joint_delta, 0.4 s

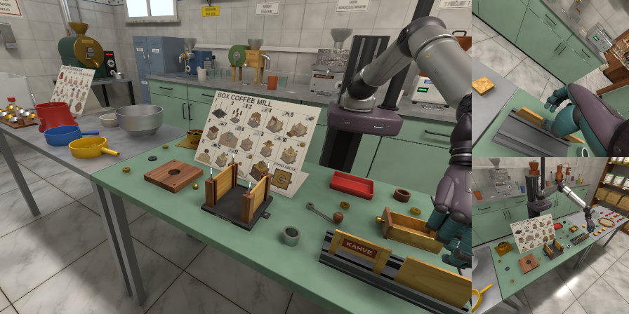R joints -11 62 -6 49 -14 36 30, 804 87 137, -1 -1 -100, 98 -20 -1, 19, tips 15 30 124, 24 64 125, 7 64 126, -10 40 66, -21 39 59. Torso joints 667. Base. Camera 1167 -172 419, -84 -30 -45, -35 93 4

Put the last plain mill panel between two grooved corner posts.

R513512518499504477471499t500500500i500500500l500499499 B500500500
